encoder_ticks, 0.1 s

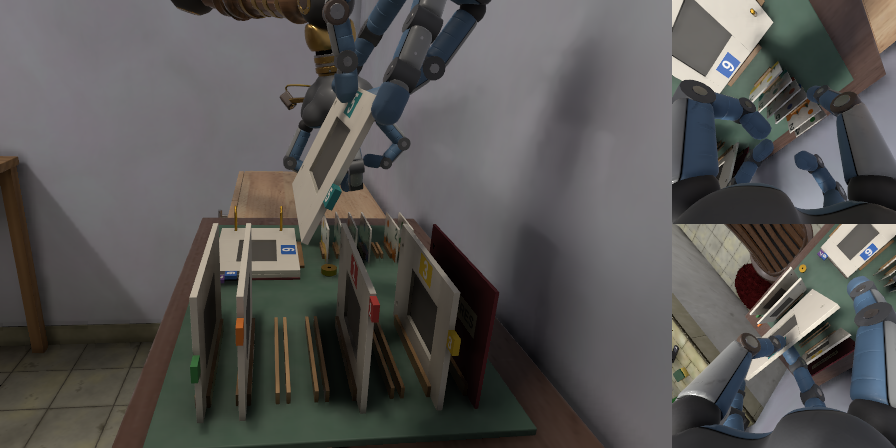R joints 30 96 -97 76 115 -102 46, 695 -170 1182, -42 0 -91, 91 0 -42, 0, tips 0 -10 178, 116 0 177, 0 9 179, -116 0 177. L joints 37 77 -96 97 66 -81 -27, 743 128 1007, 19 0 -98, -1 100 0, 74, tips 0 58 188, 34 0 132, 0 -35 154, -35 0 132. Torso joints 454. Base. Camera 613 -627 1217, 13 93 -34, 99 -12 5
2393,3145,940,2911,3361,886,2566,0,0,-10,178,116,0,177,0,9,179,-116,0,177,2470,2922,958,3157,2802,1128,1740,74,0,58,188,34,0,132,0,-35,154,-35,0,132,454,0,0,2048

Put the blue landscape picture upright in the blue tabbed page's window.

2393,3145,940,2911,3361,886,2566,0,0,11,164,116,0,177,0,-21,156,-116,0,177,2451,2912,954,3102,2795,1151,1712,89,0,72,185,34,0,132,0,-38,159,-35,0,132,455,0,0,2048
